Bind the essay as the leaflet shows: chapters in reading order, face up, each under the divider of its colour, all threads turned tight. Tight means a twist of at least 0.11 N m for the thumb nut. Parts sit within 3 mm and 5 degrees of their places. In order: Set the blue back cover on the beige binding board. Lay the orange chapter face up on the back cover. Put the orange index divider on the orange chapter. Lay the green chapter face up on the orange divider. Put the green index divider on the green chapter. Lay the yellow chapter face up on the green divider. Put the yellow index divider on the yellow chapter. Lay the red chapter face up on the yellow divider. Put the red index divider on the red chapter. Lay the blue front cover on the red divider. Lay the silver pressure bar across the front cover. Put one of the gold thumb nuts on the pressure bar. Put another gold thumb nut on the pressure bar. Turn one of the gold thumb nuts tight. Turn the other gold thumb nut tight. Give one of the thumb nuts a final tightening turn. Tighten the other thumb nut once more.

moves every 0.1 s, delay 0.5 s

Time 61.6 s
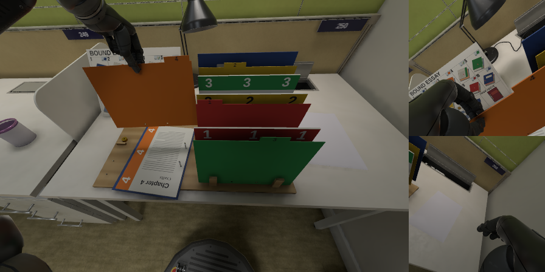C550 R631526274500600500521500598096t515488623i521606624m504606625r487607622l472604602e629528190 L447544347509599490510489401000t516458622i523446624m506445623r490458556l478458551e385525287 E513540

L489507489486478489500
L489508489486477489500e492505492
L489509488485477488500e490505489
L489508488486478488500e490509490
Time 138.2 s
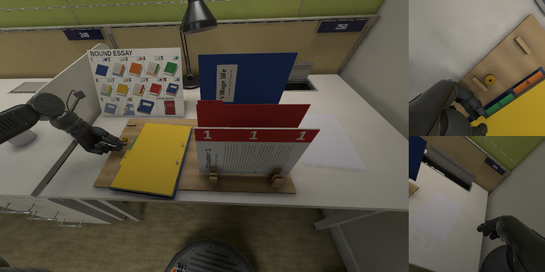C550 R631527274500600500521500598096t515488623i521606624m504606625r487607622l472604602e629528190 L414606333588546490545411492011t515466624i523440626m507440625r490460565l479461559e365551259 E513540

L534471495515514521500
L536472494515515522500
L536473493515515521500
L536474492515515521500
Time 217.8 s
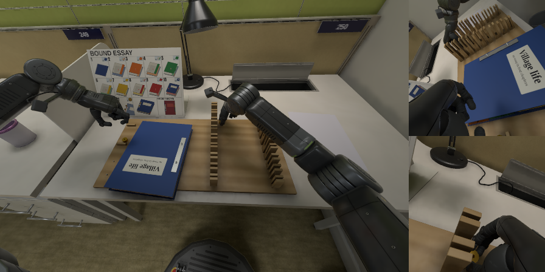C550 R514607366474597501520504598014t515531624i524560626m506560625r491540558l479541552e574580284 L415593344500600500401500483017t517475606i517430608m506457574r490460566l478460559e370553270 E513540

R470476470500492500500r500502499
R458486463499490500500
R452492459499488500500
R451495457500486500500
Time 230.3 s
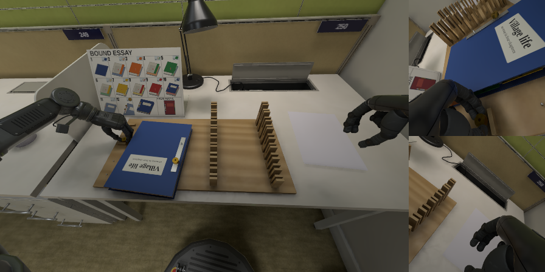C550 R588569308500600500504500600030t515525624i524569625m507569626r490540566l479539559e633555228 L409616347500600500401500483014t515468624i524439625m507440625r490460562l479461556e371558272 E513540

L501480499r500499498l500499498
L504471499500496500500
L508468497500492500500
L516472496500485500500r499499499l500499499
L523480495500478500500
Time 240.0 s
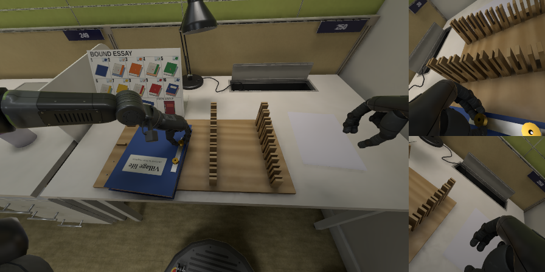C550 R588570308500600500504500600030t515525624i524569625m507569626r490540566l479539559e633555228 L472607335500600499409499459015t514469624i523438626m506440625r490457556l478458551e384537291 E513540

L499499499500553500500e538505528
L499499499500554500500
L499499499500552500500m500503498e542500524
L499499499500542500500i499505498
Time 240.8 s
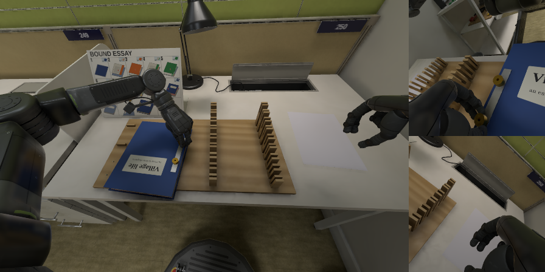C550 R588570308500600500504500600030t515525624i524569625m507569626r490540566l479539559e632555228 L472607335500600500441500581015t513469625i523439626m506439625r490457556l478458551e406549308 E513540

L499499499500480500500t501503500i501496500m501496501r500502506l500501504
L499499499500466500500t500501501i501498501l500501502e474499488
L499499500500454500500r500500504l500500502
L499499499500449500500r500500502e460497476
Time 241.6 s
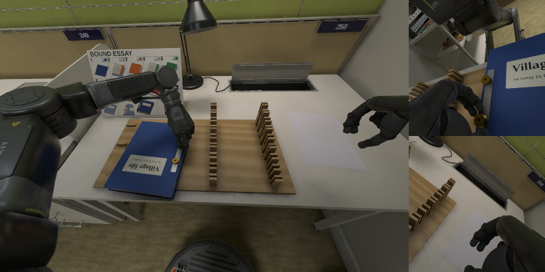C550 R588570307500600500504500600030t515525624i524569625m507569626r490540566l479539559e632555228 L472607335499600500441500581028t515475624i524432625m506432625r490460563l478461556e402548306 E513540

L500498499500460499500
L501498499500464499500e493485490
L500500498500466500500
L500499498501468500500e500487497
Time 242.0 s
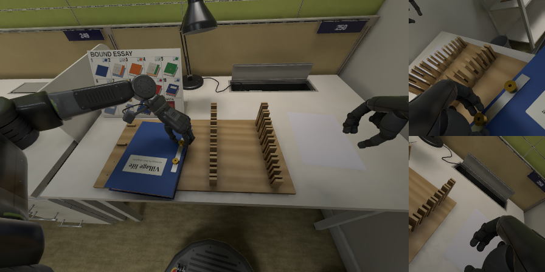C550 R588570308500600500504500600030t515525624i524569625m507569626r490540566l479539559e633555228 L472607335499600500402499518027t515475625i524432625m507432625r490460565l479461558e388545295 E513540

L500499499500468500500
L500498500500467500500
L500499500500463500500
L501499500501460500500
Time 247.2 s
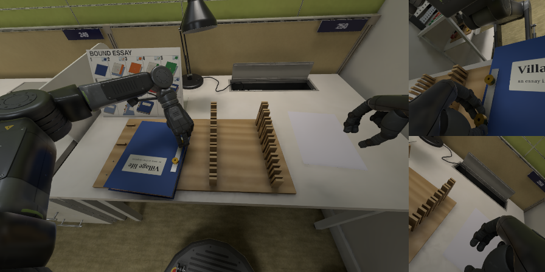C550 R588569307500600500504500600030t515525624i524569625m507569626r490540566l479539559e632555228 L472607335501600500465500594014t515468624i524439625m507439625r490457556l478458551e410549310 E513540

L499500499500461500500t500502500i500497500m500497500e470499485
L499499499500452500500t500503500i500497500m500497500
L499498499501448500500
L499499499500447500500i500498500m500498500r500502504l500502504e462495473
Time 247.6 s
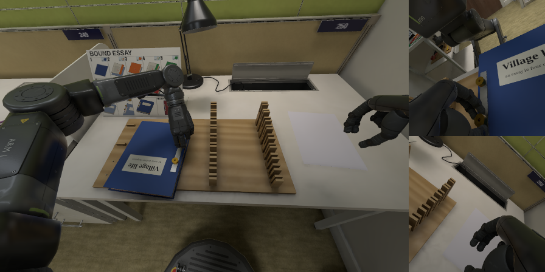C550 R588569307500600500504500600030t515525624i524569625m507569626r490540566l479539559e632554228 L472607335500600500471500596017t516470624i524438625m506438625r490457556l478458551e410548310 E513540

L499499500500448499500i500498500r500501503l500501503
L500498500501451499500t500501500r500502507l501502506e472488475
L500498499501457499500r500501504
L500498499501462500500m500499500r500500504l500500503e488484486
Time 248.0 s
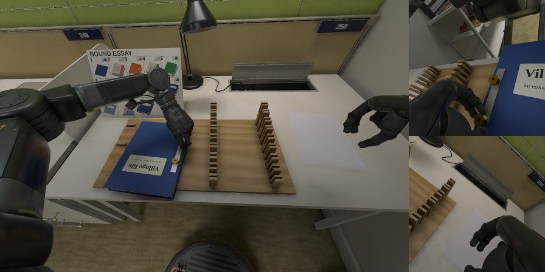C550 R588569307500600500504500600030t515525624i524569625m507569626r490540566l479539559e633555228 L472607335499600500422500563023t515472624i524435625m506435625r490457556l478458551e396548302 E513540

L500499499500465500500r500500502l500500502
L500499498500467500500r500500502l500500502e499486496
L500500498500467500500
L500499500500467500500r500501502
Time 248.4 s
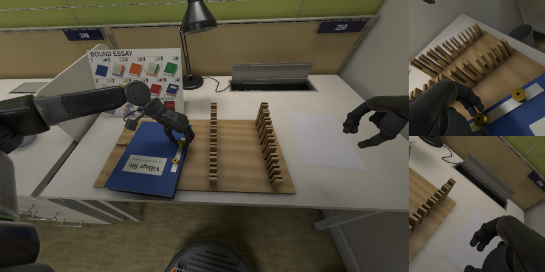C550 R588569307500600500504500600030t515525624i524569625m507569626r490540566l479539559e633555228 L472607335499600500400499494026t515473624i524432625m506433625r490459561l479461556e385543292 E513540

L500498500500464500500
L500499499500461500500
L501498500501458500500e519496518
L500499500501453500500
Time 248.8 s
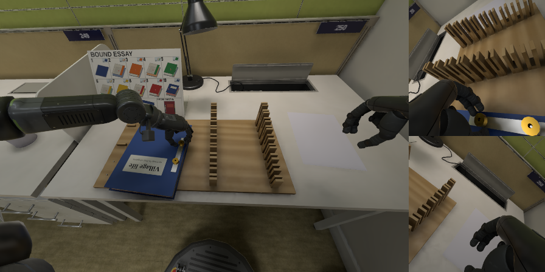C550 R588569307500600500504500600030t515525624i524569625m507569626r490540566l479539559e633555228 L472607335499600499419499441027t515474624i524432625m506432625r490459565l478461559e383537290 E513540

L500499500501449500500e540495530
L500501500500447500500
L500499500500447501500e549498529
L500499499499446501500
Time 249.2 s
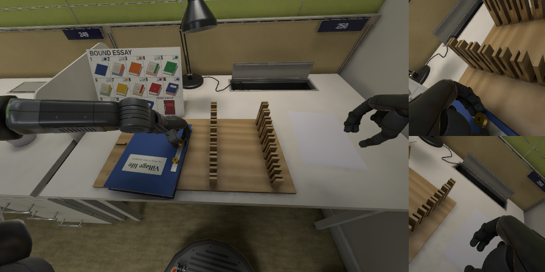C550 R588569307500600500504500600030t515525624i524569625m507569626r490540566l479539559e633554228 L472607335500600499456499410027t515474624i524432625m506432625r490460566l478461559e388537294 E513540

L500499499499446501500t500497500i500503500m500503500e544501520
L499500498499447501500i499501500m500501500e543489514
L499499498499451501500t500501500m500499500e540482509
L500498499499461501500t500497500i500504500m500504500e531483505
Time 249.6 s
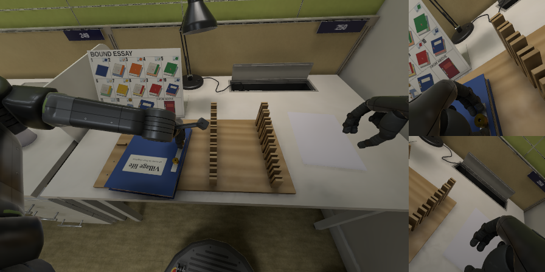C550 R588570308500600500504500600030t515525624i524569625m507569626r490540566l479539559e632555228 L472607336501600500528500404027t515474624i524432625m506432625r490460566l478461559e405537306 E513540

L499499499499474500500m500504500e519490502
L499499499500487500500i500504500
Lt500499500i500501500m500499500
L498500499t500493498i499502499m500502499r500499498l501500499
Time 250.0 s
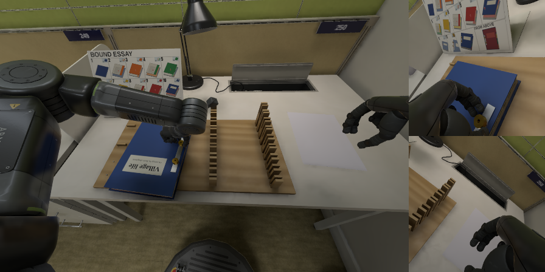C550 R588570308500600500504500600030t515525624i524569625m507569626r490540566l479539559e632555228 L472607335500600500588500452023t515472624i524434625m506434625r490460566l478461559e422533313 E513540

Lt500490497i499504498m500503498r500500497l501500497
Lt500494498i500502499m500502499
Lt500493498m500502500r500500497l501500497
L498498499500509500500t500491497i500503499r500500497
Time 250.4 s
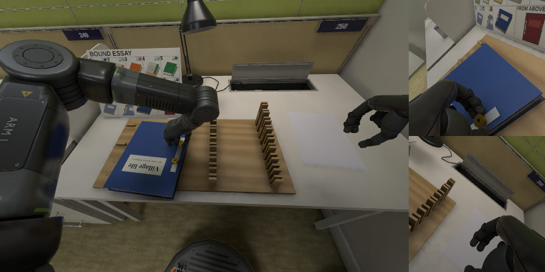C550 R588570308500600500504500600030t515525624i524569625m507569626r490540566l479539559e632555228 L472607335500600500598500483018t515470624i524438625m506437625r490460566l478461559e427531313 E513540

L499499499500520500500t501489497i499504499m500503499r500500497l500500498
L499499500500533500500t501488496m500504498r500500497l500500498
L498499500500545500500t501486496i499505499m499505498l500500498e475490491
L498499499500552499500r500499497l500499498
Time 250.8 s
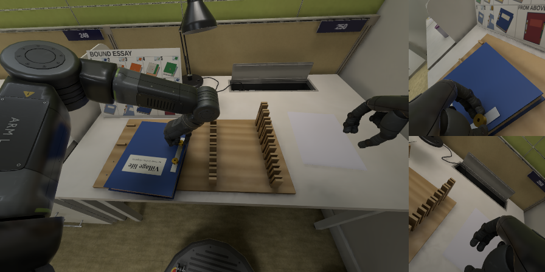C550 R588570308500600500504500600030t515525624i524569625m507569626r490540566l479539559e632555228 L472607335500600500598500482015t516469624i523439624m506438624r490460563l479461557e427531313 E513540

L498499499500553499500t500485496i499506499l500499498
L498499500500553500500i499506498m500505498e456499482
L499499500500553500500t499486496r499499499l500499499
L499499499500554499500t499487496i500505498m500504499e447514473
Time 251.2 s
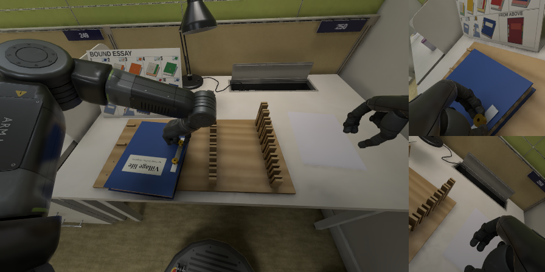C550 R588570308500600500504500600030t515525624i524569625m507569626r490540566l479539559e632555228 L472607335500600500580500440014t516468623i523440624m506439624r491460559l479461554e421528311 E513540

L498499499501553499500t499488496i500504499m500503499r499499499l500499499
L498499500501549499500r500499499
L498499500500544499500t500489497i499504499r500498499
L499499500500540499500t499490497e486496485
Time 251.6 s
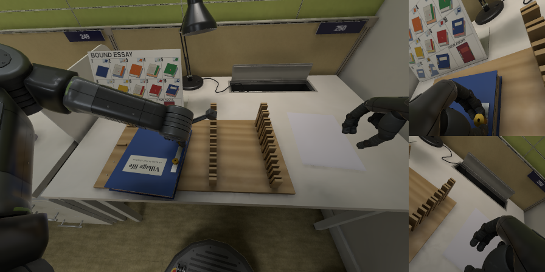C550 R588570308500600500504500600030t515525624i524569625m507569626r490540566l479539559e632555228 L472607335499600499516499401014t516468624i523440625m506439624r490459557l479459552e403528303 E513540

L499499500501535499500
L499499500501532499500t499491497
L499499501500530499500e495512500
L499499501500530499500e494526501
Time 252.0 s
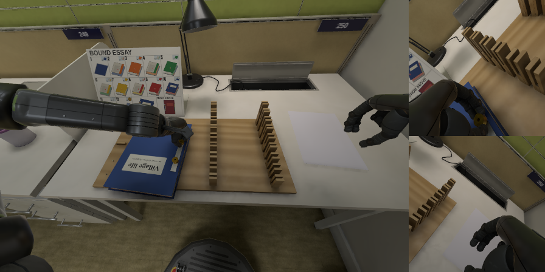C550 R588569307500600500504500600030t515525624i524569625m507569626r490540566l479539559e633554228 L472607335499600499446499416014t516468624i524439625m506438624r490458556l478458551e387532292 E513540

L499499501500533499500e498530505
L499499501500535499500t500488497i499505499m500505499e502531508
L500499501500539499500e509531513
L500499500500546500500i499506498m500505498
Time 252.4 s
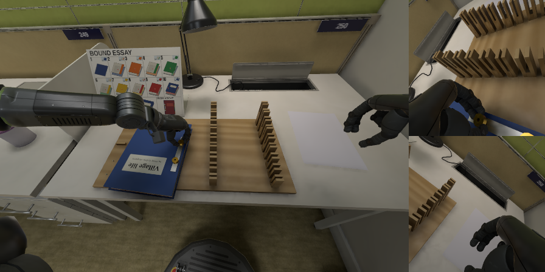C550 R588569308500600500504500600030t515525624i524569625m507569626r490540566l479539559e632554228 L472607335499600500416499446014t516468624i523439625m506438624r490457556l478458551e385532290 E513540

L500499500500551500500
L500499500500553499500t498492497i500505498m500504498
L500499500500553499500t498493498i500504499e539505527
L500499500500554500500
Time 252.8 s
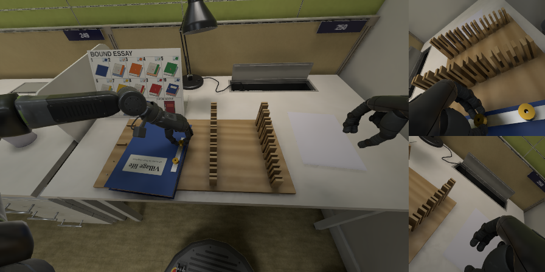C550 R588569308500600500504500600030t515525624i524569625m507569626r490540566l479539559e633555229 L472607335499600499400499492014t516468624i523439625m506438625r490457556l478458551e386545294 E513540

L500499500500548500500i499504499e540496521
L500499499499537500500t500492498
L500499499500523500500t500495499i499502499m500502499
Lt500499500i501500500m500501500
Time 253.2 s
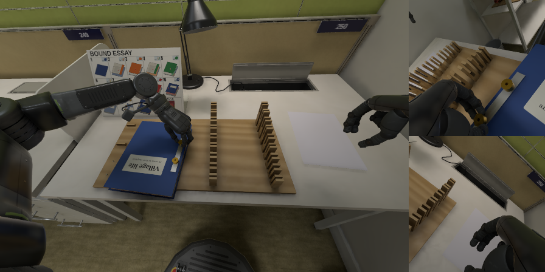C550 R588569307500600500504500600030t515525624i524569625m507569626r490540566l479539559e633555228 L471607335500600500427500569014t515468624i524439625m506438625r490457556l478458551e399549304 E513540

L500499499500497500500t500501500i500499500m500499500
L500499499500485501500i500498500m500498500e491497496
L500499499500472500500t500502500i500497500m500497500
L499499500500459500500i500497500m500497500
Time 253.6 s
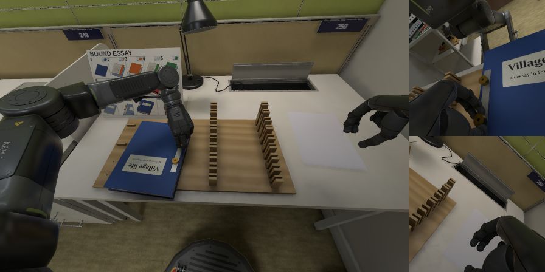C550 R588569307500600500504500600030t515525624i524569625m507569626r490540566l479539559e632555228 L471607335500600500471500596014t515468624i524440625m506438624r490457556l478458551e411549311 E513540

L499499500500450500500t500503499i500497500e461498478
L499499499500447500500t500502500i500497500m500498500r500501502l500501501
L499498499500447499500t500502500i500497500r500502506l501502506
L499498499501448499500r500501504l500501504e466492472
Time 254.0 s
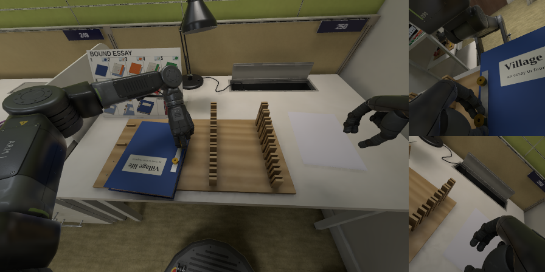C550 R588569307500600500504500600030t515525624i524569625m507569626r490540566l479539559e632555228 L472607335499600500461500592018t515470624i524438625m506436625r490457556l478458551e407548309 E513540

L500498499501452499500t500501500r500503504l500501503e476485477
L501498499501458499500r500502504l500500502
L500499499500462500500m500499500
L500500499500464500500e494487492
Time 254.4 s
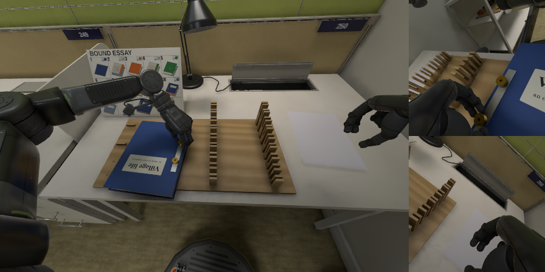C550 R588569307500600500504500600030t515525624i524569625m507569626r490540566l479539559e633554228 L472607335499600499406499534025t515473624i524434625m506433625r490458558l478460553e392547299 E513540

L500499499500466499500r500500502l500500502
L500498498500467499500r500499502e500490498
L500499499500466500500
L500498500501463501500l501500501
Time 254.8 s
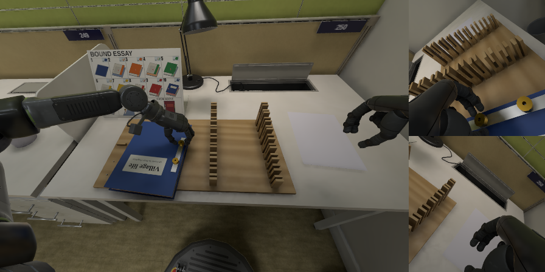C550 R588570308500600500504500600030t515525624i524569625m507569626r490540566l479539559e633555228 L472608335499600499404499471026t515474624i524433625m506433625r490461564l478460557e384542291 E513540

L500499500501461500500
L500499500500457500500e521499520
L500499500500451500500l500501501
L501498501500448501500e543494532
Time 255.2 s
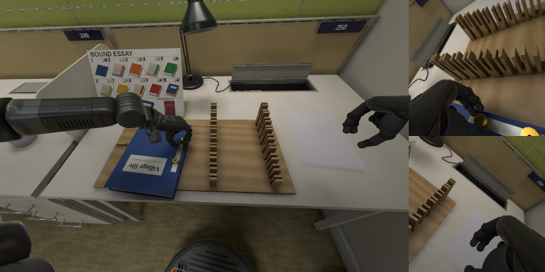C550 R588570308500600500504500600030t515525624i524569625m507569626r490540566l479539559e633555229 L472608335500600499430499429026t515474624i524433625m506432625r490460566l478460559e384539290 E513540

L500499500500447501500
L500499499500447501500e549498528
L500500498500447501500
L500499499499447501500t500497500i500503500m500504500e546496518
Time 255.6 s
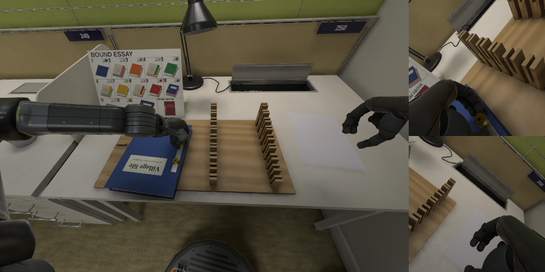C550 R588569308500600500504500600030t515525624i524569625m507569626r490540566l479539559e633555228 L472607335500600499486499401027t515474624i524433625m506432625r490460566l479461559e392538298 E513540

L499499499499447501500t500496499i500501500m500501500r500500499l500500499e544484512
L499498498499453501500t500499500r500500499e537480507
L499499498499464501500t500497500i500504500m500504500r499500500e528486504
L499498500500478500500t500503501m500504501r500500501l501500500e517489501
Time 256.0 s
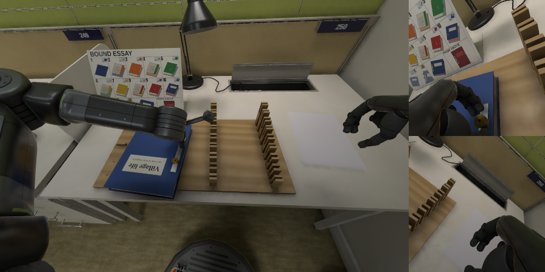C550 R588569307500600500504500600030t515525624i524569625m507569626r490540566l479539559e632554228 L472606335501600500560500420027t515474624i524433625m506432625r490460566l479461560e411537309 E513540

L499500499500490500500
L499499499t500496500m500501500r501500500
Lt501487497i499503499m500504498r500500497l500499498
Lt502481495i499506498m500507497l500500497
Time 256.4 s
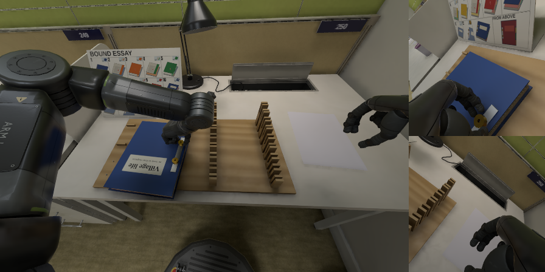C550 R588569307500600500504500600030t515525624i524569625m507569626r490540566l479539559e632555228 L472607335500600500595500469023t515471624i524434625m506434625r490460566l478461559e425531313 E513540

L499499500500507500500t500499500i500499500m500501500r500500501l500500501
L498499500500518500500t500495499i500502500m500503499r500500501l500500501
L498499500500531499500t501490497i499505499m500505498r500499498l500499498e488493495
L499499500500543499500t501492498i499503500m500504499r500500497l501500497
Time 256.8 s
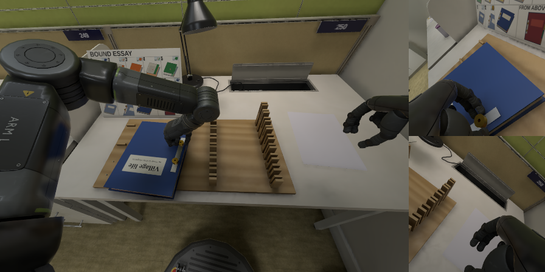C550 R588570308500600500504500600030t515525624i524569625m507569626r490540566l479539559e632555228 L472607335500600500599500483018t515470624i524438625m506438625r490460566l479461559e427530313 E513540

L499499500500550500500t500493498m500502499r500500497l501499497e470492489
L499499499500552500500r500500497l501499498
L499499499500552500500i500501499l500500498e458497482
L499499499500553499500r500500497l500500498e450508478
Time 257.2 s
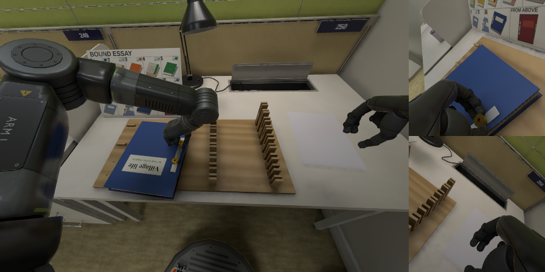C550 R588570308500600500504500600030t515525624i524569625m507569626r490540566l479539559e632555228 L472607335500600500594500465015t515469624i524439625m506439625r490460565l479461559e424529312 E513540

L499499499500552499500t500494498l500500498
L499499500500552499500t500494498m500503499r499499498
L499499500500549499500t500492498i499503499m500504499r499499498l500499499
L499499499500544499500t500490497i499504499l500499499e474503478
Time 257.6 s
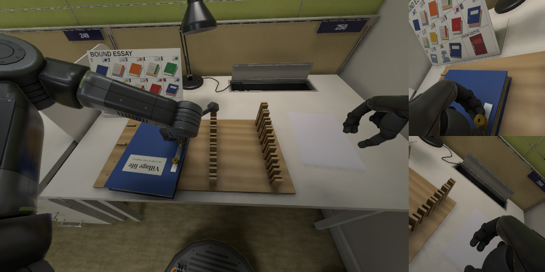C550 R588570308500600500504500600030t515525624i524569625m507569626r490540566l479539559e632555228 L472607335499600499546500411014t515468624i523439625m506439625r490459561l479460555e409526306 E513540

L499499499500539499500t500489497i499505499m500505498r500499498l500499499
L499499500500535499500l500499499
L499499500500532499500t500491497r500499499
L500499500500529499500t499492498i500504499r500499499e496509499
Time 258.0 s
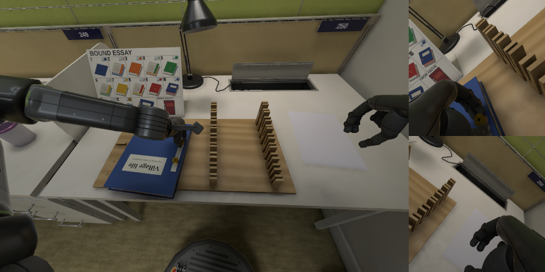C550 R588569307500600500504500600030t515525624i524569625m507569626r490540566l479539559e633555228 L472607335499600499471499404014t515468624i524439625m506439625r490459558l479460553e390531295 E513540

L500499500500529500500e494523501
Re500500500 L499499500500532500500t499492498i500503499m500503499e496531504
L499499500500535499500e501531507
L499499499500538499500t499493498i499502499e506528510
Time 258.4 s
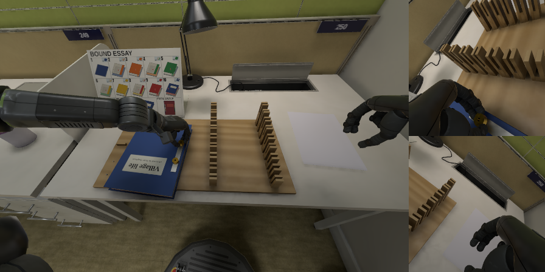C550 R588569308500600500504500600030t515525624i524569625m507569626r490540566l479539559e633555228 L472607335499600500424499435013t516467624i523439625m506439625r490458556l478458551e386530290 E513540

L500500499500544500500t499494498m500503499
L500499500500550500500m500503499
L500499499500553500500t499495499
L500499499500553500500t499493498i499504499m500504499e538504527
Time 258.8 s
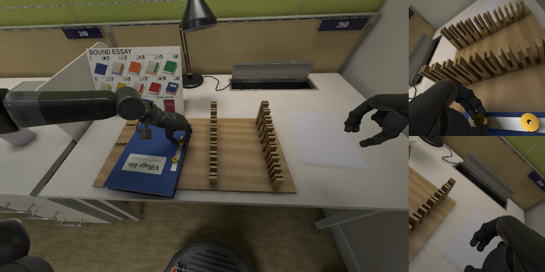C550 R588569308500600500504500600030t515525624i524569625m507569626r490540566l479539559e633554228 L472607335499600499403499474014t515468624i524439625m506439625r490457556l478458551e385541291 E513540

L500499499500553500500t499492498
L499499499500550500500
L499499499500540501500e534495516
L500499499501528501500t500495499i500502500m500502499
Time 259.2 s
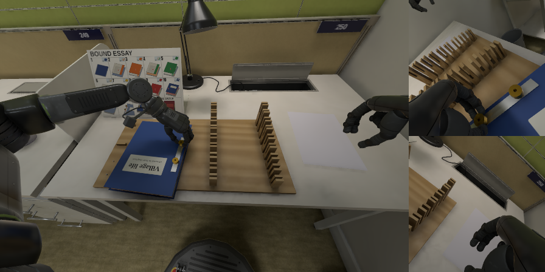C550 R588569308500600500504500600030t515525624i524569625m507569626r490540566l479539559e633555228 L472607335500600500408500540014t515468624i524438625m506439625r490457556l478458551e394549301 E513540

L499499499501513501500t500498500i500501500m500501500
L499499499500500501500t500501500i500499500m500499500
L499499499500487501500t500501500i500498500m500498500
L499499499501476500500t500502500i500497500m500498500e483497493
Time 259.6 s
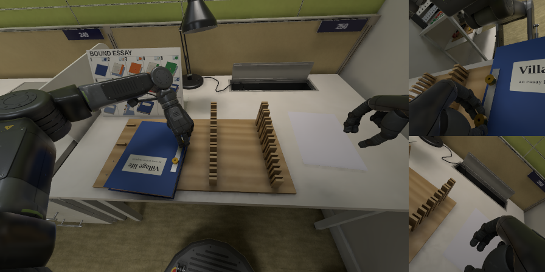C550 R588569307500600500504500600030t515525624i524569625m507569626r490540566l479539559e632554228 L472607335501600499464501593014t515468624i523439625m506439625r490457556l478458551e410549310 E513540

L499499499501463500500t500502500i500497500m500497500
L499499499500453500500t500503500i500497500m500496500
L498500499500447500500m500496500r500501501l500501501e459499475
L499499500500447499500i500498500r500500503l501502502
